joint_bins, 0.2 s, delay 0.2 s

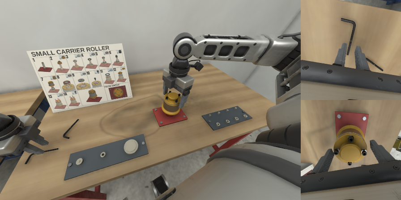R joints 105 69 -101 124 97 -90 138, 355 -270 120, -1 0 -100, -99 -12 1, 91. L joints 97 57 -109 107 89 -77 -55, 423 260 37, 0 0 -100, 97 -25 0, 22. Torso joints 365. Base. Camera 113 -37 421, 64 -32 -70, -45 -89 0

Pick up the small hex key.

134 127 134 127 137 119 127 211 126 127 128 127 126 130 128 50 128 128 128 128
